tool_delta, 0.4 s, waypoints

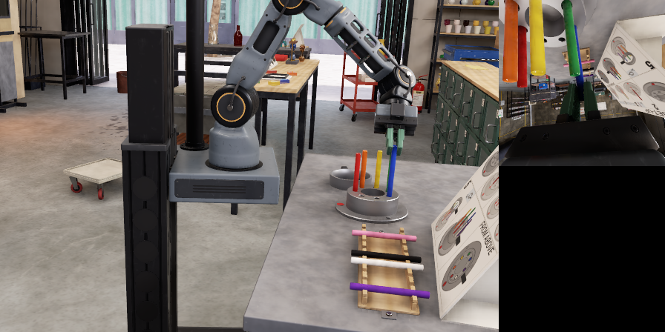R 350 313 1272, -13 71 -69, 98 0 -17, 11. Base. Camera 1330, 1 28 96, 100 -3 0

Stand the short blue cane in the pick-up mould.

R507500507500500500489 B500500500
